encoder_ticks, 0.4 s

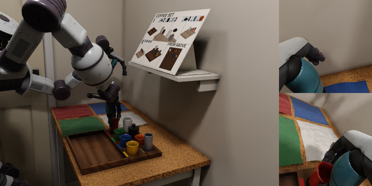R joints 32 130 -36 127 30 13 67, 526 -456 94, 10 7 -99, 83 54 12, 48, tips 22 22 153, 30 91 155, 6 90 155. L joints 96 -10 -27 87 3 -114 30, 839 -112 263, 0 0 -100, -100 0 0, 119, tips 21 13 152, 30 -130 154, 6 -130 154. Torso joints 337. Base. Camera -231 -1388 570, 69 68 -26, 71 -71 4
2415,3523,1635,3493,2386,2196,2808,48,22,22,153,30,91,155,6,90,155,3137,1936,1744,3037,2086,755,2385,119,21,13,152,30,-130,154,6,-130,154,337,0,0,2048

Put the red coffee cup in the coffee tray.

2412,3506,1634,3493,2383,2183,2799,33,23,37,151,30,82,153,6,85,153,3136,1936,1744,3037,2086,754,2384,119,21,13,152,30,-130,154,6,-130,154,337,0,0,2048
